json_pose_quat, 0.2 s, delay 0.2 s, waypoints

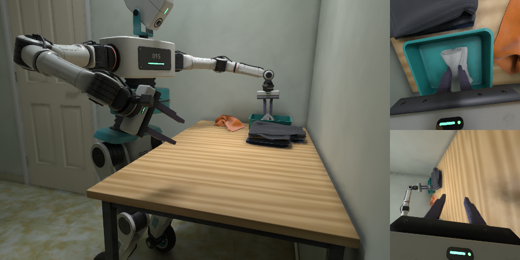R 499 -280 946, 10 86 -51, -6 -50 -86, 58. L 422 689 849, 6 2 -100, -94 -32 -6, 20. Base. Camera 997 -857 1120, -58 79 -22, 80 59 2
{"right": {"position": [0.499, -0.280, 0.946], "rotation": [0.496, -0.866, 0.053, -0.030], "gripper": 0.058}, "left": {"position": [0.422, 0.689, 0.849], "rotation": [0.026, -0.814, 0.581, -0.018], "gripper": 0.020}, "base": [0.000, 0.000, 0.000]}

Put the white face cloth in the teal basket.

{"right": {"position": [0.499, -0.279, 0.946]}, "left": {"position": [0.435, 0.694, 0.841], "rotation": [0.041, -0.814, 0.578, -0.032], "gripper": 0.010}}
